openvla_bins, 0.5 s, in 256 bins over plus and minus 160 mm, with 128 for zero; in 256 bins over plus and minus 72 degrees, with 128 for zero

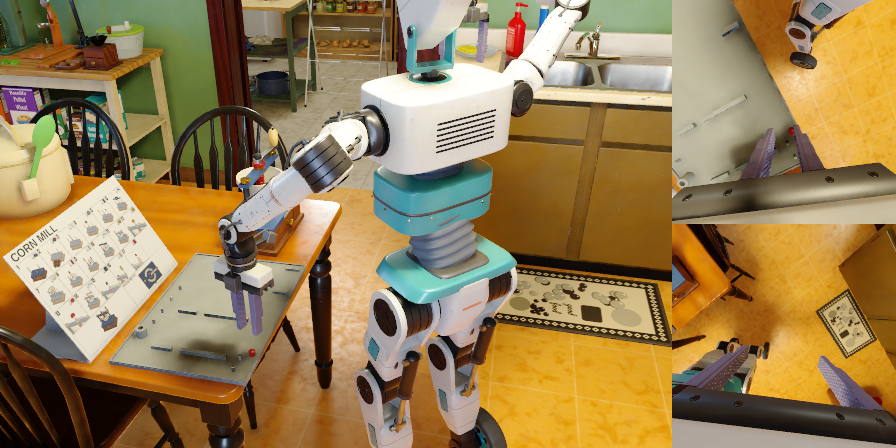R 372 -479 1889, 3 87 49, 86 -27 43, 128. L -195 229 1440, 3 87 49, 84 25 -49, 34. Base. Camera 1732, -3 -87 -49

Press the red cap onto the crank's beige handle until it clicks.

128 128 128 128 128 128 255 131 142 118 128 129 128 68 128 128 128
